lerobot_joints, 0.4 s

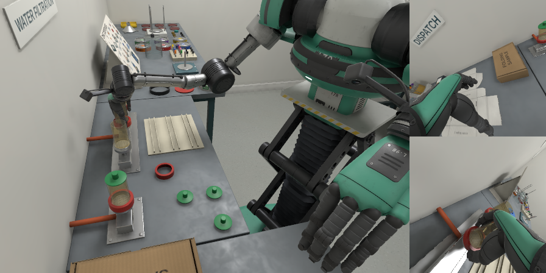R joints 34 19 -4 74 -20 -105 79, 513 -443 89, -8 -2 -100, -4 -100 2, 56, tips 14 10 124, 21 81 125, 3 81 125, -12 74 122, -28 77 109. L joints 102 82 -93 130 66 -69 52, 440 270 287, 1 0 -100, -100 0 -1, 96, tips 15 12 123, 21 -106 124, 4 -106 125, -13 -107 122, -28 -104 102. Torso joints 327. Camera 714 330 585, -48 -64 -60, -82 57 3
{"right_j1.pos": 34.1, "right_j2.pos": 19.4, "right_j3.pos": -4.2, "right_j4.pos": 73.6, "right_j5.pos": -20.3, "right_j6.pos": -105.2, "right_j7.pos": 79.0, "right_grip.pos": 58, "right_thumb_x.pos": 14.2, "right_thumb_y.pos": 10.3, "right_thumb_z.pos": 124.4, "right_index_x.pos": 21.0, "right_index_y.pos": 80.8, "right_index_z.pos": 125.2, "right_middle_x.pos": 3.5, "right_middle_y.pos": 81.2, "right_middle_z.pos": 125.2, "right_ring_x.pos": -12.4, "right_ring_y.pos": 74.4, "right_ring_z.pos": 122.0, "right_little_x.pos": -27.8, "right_little_y.pos": 76.7, "right_little_z.pos": 109.1, "left_j1.pos": 101.5, "left_j2.pos": 82.4, "left_j3.pos": -92.9, "left_j4.pos": 130.0, "left_j5.pos": 65.7, "left_j6.pos": -69.1, "left_j7.pos": 52.2, "left_grip.pos": 100, "left_thumb_x.pos": 15.1, "left_thumb_y.pos": 12.0, "left_thumb_z.pos": 123.1, "left_index_x.pos": 21.1, "left_index_y.pos": -105.7, "left_index_z.pos": 124.2, "left_middle_x.pos": 4.0, "left_middle_y.pos": -106.3, "left_middle_z.pos": 125.3, "left_ring_x.pos": -12.5, "left_ring_y.pos": -106.8, "left_ring_z.pos": 121.6, "left_little_x.pos": -28.1, "left_little_y.pos": -104.4, "left_little_z.pos": 102.2, "t1.pos": 326.8}

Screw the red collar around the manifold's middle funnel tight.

{"right_j1.pos": 20.5, "right_j2.pos": 29.0, "right_j3.pos": -4.3, "right_j4.pos": 91.3, "right_j5.pos": -4.6, "right_j6.pos": -89.2, "right_j7.pos": 54.0, "right_grip.pos": 69, "right_thumb_x.pos": 14.3, "right_thumb_y.pos": 3.6, "right_thumb_z.pos": 124.4, "right_index_x.pos": 21.0, "right_index_y.pos": 86.9, "right_index_z.pos": 125.2, "right_middle_x.pos": 3.5, "right_middle_y.pos": 88.5, "right_middle_z.pos": 125.3, "right_ring_x.pos": -12.4, "right_ring_y.pos": 83.1, "right_ring_z.pos": 122.0, "right_little_x.pos": -26.8, "right_little_y.pos": 83.4, "right_little_z.pos": 109.2, "left_j1.pos": 101.5, "left_j2.pos": 82.3, "left_j3.pos": -92.9, "left_j4.pos": 130.1, "left_j5.pos": 65.6, "left_j6.pos": -69.2, "left_j7.pos": 52.3, "left_grip.pos": 100, "left_thumb_x.pos": 15.1, "left_thumb_y.pos": 12.0, "left_thumb_z.pos": 123.1, "left_index_x.pos": 21.1, "left_index_y.pos": -105.7, "left_index_z.pos": 124.2, "left_middle_x.pos": 4.0, "left_middle_y.pos": -106.3, "left_middle_z.pos": 125.3, "left_ring_x.pos": -12.5, "left_ring_y.pos": -106.8, "left_ring_z.pos": 121.6, "left_little_x.pos": -28.1, "left_little_y.pos": -104.4, "left_little_z.pos": 102.2, "t1.pos": 326.9}
